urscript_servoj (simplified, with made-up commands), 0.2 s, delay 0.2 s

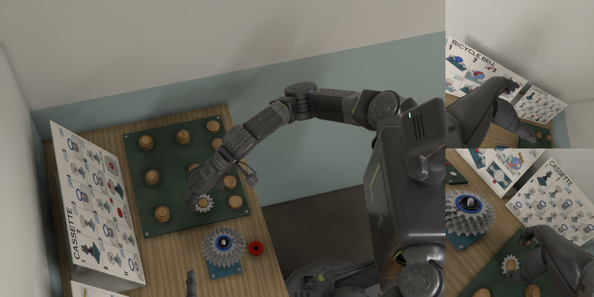R joints 41 37 -42 111 43 -78 21, 478 -158 104, 1 0 -100, 89 46 1, 69, tips 15 4 125, 24 89 126, 6 89 125, -10 41 66, -21 39 59. L joints 54 36 -5 103 61 -90 95, 553 217 415, 34 -88 -34, -80 -46 39, 96, tips 15 12 123, 21 -106 124, 4 -106 125, -13 -107 122, -28 -104 102. Torso joints 366. Base. Camera 468 662 1703, -2 -52 -85, -100 2 1
right: servoj([0.7089, 0.6519, -0.7256, 1.9453, 0.7449, -1.3693, 0.3699])
right: rq_move(71)
right: set_thumb([0.015, 0.004, 0.125])
right: set_index([0.024, 0.089, 0.126])
right: set_middle([0.006, 0.089, 0.125])
right: set_ring([-0.010, 0.041, 0.066])
right: set_little([-0.021, 0.039, 0.059])
left: servoj([0.9485, 0.6216, -0.0886, 1.7995, 1.0562, -1.5693, 1.6530])
left: rq_move(0)
left: set_thumb([0.015, 0.012, 0.123])
left: set_index([0.021, -0.106, 0.124])
left: set_middle([0.004, -0.106, 0.125])
left: set_ring([-0.013, -0.107, 0.122])
left: set_little([-0.028, -0.104, 0.102])
set_torso([0.366])
set_base([0.000, 0.000, 0.0000])

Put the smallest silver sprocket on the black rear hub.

right: servoj([0.6343, 0.6962, -0.7120, 1.8783, 0.7442, -1.2449, 0.3037])
right: set_thumb([0.015, 0.005, 0.125])
right: set_index([0.024, 0.088, 0.126])
